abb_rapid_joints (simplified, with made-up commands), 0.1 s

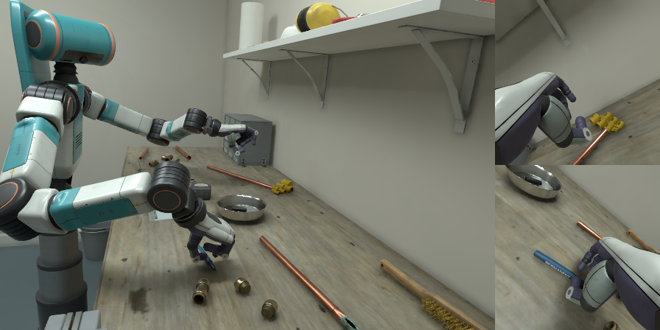R joints -3 57 31 87 78 -80 -28, 418 -559 10, -3 13 -99, 98 21 0, 0, tips 18 33 105, 19 60 104, 7 32 71, -7 28 65, -17 31 57. L joints 68 16 -67 100 0 -79 76, 649 -61 158, 58 -13 -81, -82 -6 -58, 14, tips 17 -25 104, 17 -72 106, 6 -36 87, -8 -32 79, -18 -32 70. Torso joints 399. Camera 279 -1224 389, 29 93 -23, 96 -28 7
T_ROB_R: MoveAbsJ [-2.7,56.5,31.4,87.0,78.4,-79.8,-28.1], v10, fine, tool0;
T_ROB_R: g_MoveTo 0.0;
T_ROB_R: Set_thumb [17.8,33.3,104.5];
T_ROB_R: Set_index [18.6,60.4,104.1];
T_ROB_R: Set_middle [6.6,32.3,70.6];
T_ROB_R: Set_ring [-7.5,28.4,64.9];
T_ROB_R: Set_little [-17.1,31.0,56.8];
T_ROB_L: MoveAbsJ [68.4,15.5,-67.4,99.8,0.1,-78.9,75.6], v10, fine, tool0;
T_ROB_L: g_MoveTo 14.5;
T_ROB_L: Set_thumb [16.8,-24.5,104.0];
T_ROB_L: Set_index [16.9,-72.0,105.8];
T_ROB_L: Set_middle [6.1,-36.0,86.9];
T_ROB_L: Set_ring [-8.5,-31.5,78.6];
T_ROB_L: Set_little [-18.2,-32.4,70.3];
Set_torso [399.4];

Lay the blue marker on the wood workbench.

T_ROB_R: MoveAbsJ [-1.3,59.4,32.4,87.7,79.9,-82.6,-25.7], v300, fine, tool0;
T_ROB_R: g_MoveTo 11.2;
T_ROB_R: Set_thumb [18.0,25.4,104.8];
T_ROB_R: Set_index [17.8,68.5,105.0];
T_ROB_R: Set_middle [6.6,35.3,82.6];
T_ROB_R: Set_ring [-8.5,29.4,73.9];
T_ROB_R: Set_little [-17.1,31.0,65.8];
T_ROB_L: MoveAbsJ [68.3,15.6,-67.3,99.9,0.1,-78.9,75.5], v10, fine, tool0;
T_ROB_L: g_MoveTo 14.0;
T_ROB_L: Set_index [16.6,-71.8,105.6];
T_ROB_L: Set_middle [5.7,-36.4,86.5];
T_ROB_L: Set_ring [-8.6,-31.2,77.7];
T_ROB_L: Set_little [-17.9,-32.5,70.5];
